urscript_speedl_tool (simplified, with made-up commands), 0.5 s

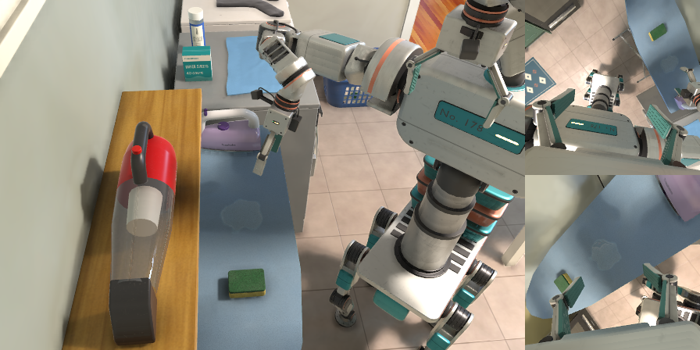R 20 851 880, -26 96 -14, 34 22 91, 123. L 355 503 667, 0 100 0, -77 0 64, 144. Camera 1033, 1 72 69, 100 -1 0

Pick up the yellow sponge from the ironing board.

right: speedl(in_tool([-0.081, -0.214, 0.118, -0.05, 0.09, -0.48]), a=5)
right: rq_move(43)
left: speedl(in_tool([0.000, 0.000, 0.000, 0.00, 0.00, 0.00]), a=5)
left: rq_move(0)
